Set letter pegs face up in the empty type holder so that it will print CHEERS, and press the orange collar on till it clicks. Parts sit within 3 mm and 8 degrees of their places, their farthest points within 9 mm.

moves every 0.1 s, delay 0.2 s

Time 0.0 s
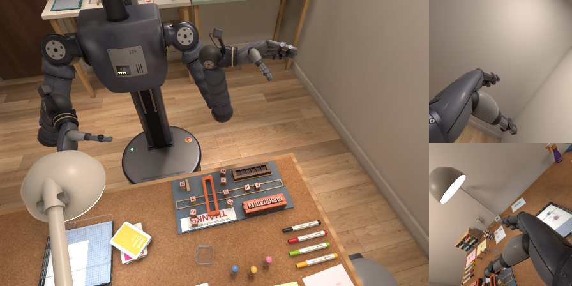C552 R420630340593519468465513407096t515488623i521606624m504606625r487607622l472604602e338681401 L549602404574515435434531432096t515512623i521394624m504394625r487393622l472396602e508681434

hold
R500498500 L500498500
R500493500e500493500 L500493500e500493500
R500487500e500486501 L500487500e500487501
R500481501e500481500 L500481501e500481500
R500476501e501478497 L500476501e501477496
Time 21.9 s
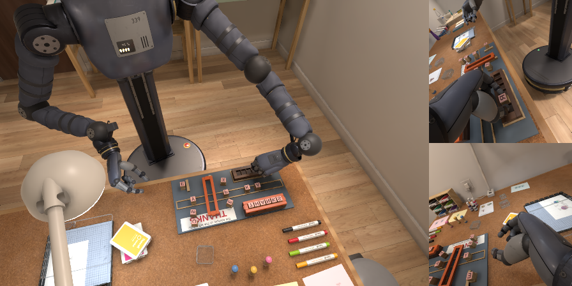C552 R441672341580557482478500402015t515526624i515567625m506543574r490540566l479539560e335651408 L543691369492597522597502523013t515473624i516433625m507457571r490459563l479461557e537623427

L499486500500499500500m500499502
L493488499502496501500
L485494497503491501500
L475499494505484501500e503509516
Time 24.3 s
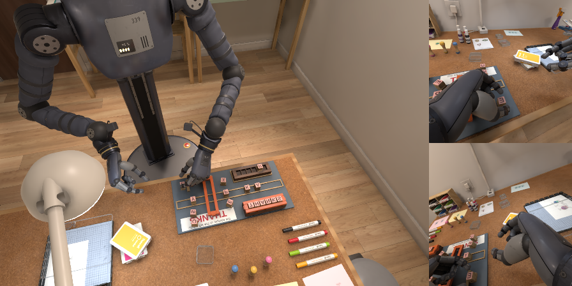C552 R441672341580557482478500402015t515526624i515567625m506543574r490540566l479539560e335651408 L471688355436576489484500599015t515474625i516432625m507457574r490460566l478461559e520653461

L501510495
L501511496
L501510498t500498500i500502500
L500508500t500495499i500503500
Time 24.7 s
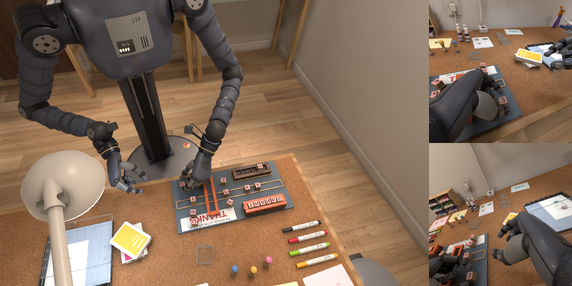C552 R441672341580557482478500402015t515526624i515567625m506543574r490540566l479539560e335651409 L471692353436577490484500599015t515474625i516432625m507457574r490460566l478461559e520653460

L500505500t500496500i500502500
L500503500t500495500i500504500
Li500504500
Lt500496500i500504500
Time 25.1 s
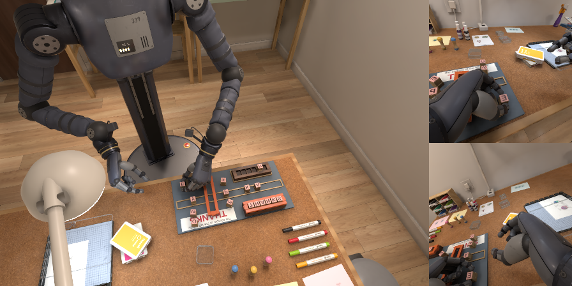C552 R441672341580557482478500402015t515526624i515567625m506543574r490540566l479539560e335651409 L471694353436576489484500599009t515469624i516435625m507457574r490460566l478461559e519653459

Li500504500
Lt500495498i500505498
Lt500489496i501510496m500500497r500500497l501500498
Lt501484494i502514495
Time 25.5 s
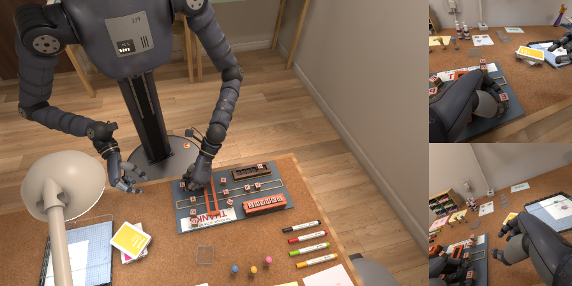C552 R441672341580557482478500402015t515526624i515567625m506543574r490540566l479539560e335651409 L471694353436577489484500599006t515468625i515438625m507457574r490460566l478461559e519653459

L500497500m500500497r500500497l501500497
L502493501m500500497r500500497
L510486503499500499500t502487496m500500497l500500498
L519480505499500498500m500500497r500500497l500500498
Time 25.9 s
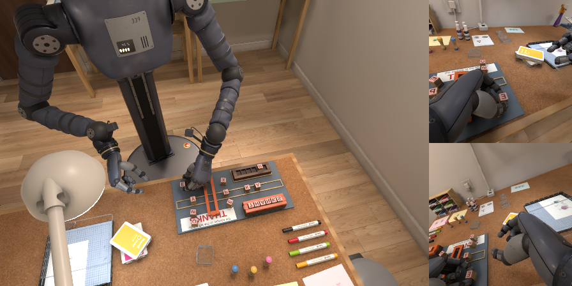C552 R441672341580557482478500402015t515526624i515567625m506543574r490540566l479539560e335651409 L471693353437577490484500599004t515466624i515438625m507456570r490460562l479461556e519653460

L532480508499500498500
L541484511498499498500m500500497r500499497l500499498
L545490513498499498500
L547495513498499498500m500500497r500499498l500499498
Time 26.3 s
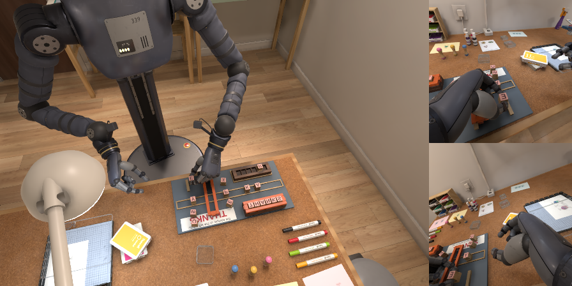C552 R441672341580557482478500402015t515526624i515567625m506543574r490540566l479539560e335651408 L485685356439578487483503599004t515466624i515438625m507456567r490460559l479460554e528648465

L547498512499499497500
L547498512499499497500m500499498r499499499l500499498
L547498512498499497500
L547498512498499497500
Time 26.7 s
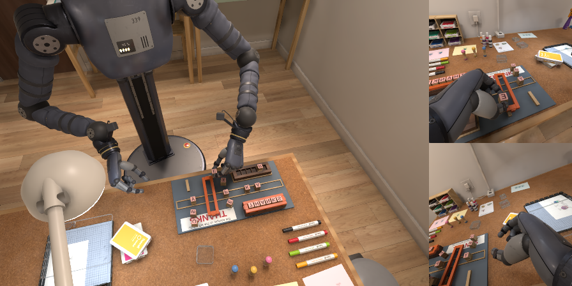C552 R441672341580557482478500402015t515526624i515567625m506543574r490540566l479539560e335651408 L506683362443581485482506598004t515466624i515438625m507456564r490459557l478459552e537639472

L547499513499499497500r500499499
L546499513499499498500
L542499511499499498500
L536499509498499498500
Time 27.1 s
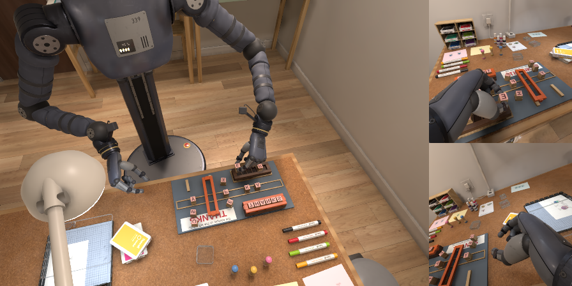C552 R441672341580557482478500402015t515526624i515567625m506543574r490540566l479539560e335651408 L527683367446582482481509598004t515466624i515438625m507455563r490458556l478458551e542633478

L523499506499499498500
L511499504
L504499501
L501500500
